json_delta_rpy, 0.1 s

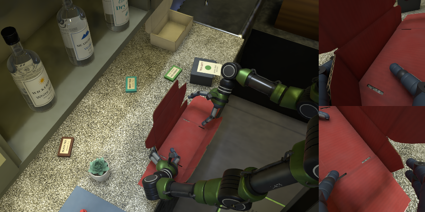R 493 -155 71, 59 36 -72, 74 -59 32, 120, tips 0 -69 145, 12 68 147, -12 68 147. L 549 79 28, 54 -77 -33, -83 -44 -34, 64, tips 0 41 145, 12 -40 147, -12 -40 146. Base. Camera 253 672 1287, 27 -51 -82, -88 -47 0

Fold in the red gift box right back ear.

{"right": {"position": {"x": 14.9, "y": -11.0, "z": 2.8}, "rotation": {"roll": -0.4, "pitch": -1.9, "yaw": 3.3}, "grip": 0.98, "thumb": {"thumb_x": 0.0, "thumb_y": -1.1, "thumb_z": 0.0}, "index": {"index_x": 0.0, "index_y": 1.4, "index_z": -0.1}, "middle": {"middle_x": 0.0, "middle_y": 1.6, "middle_z": 0.1}}, "left": {"grip": 0.51}}
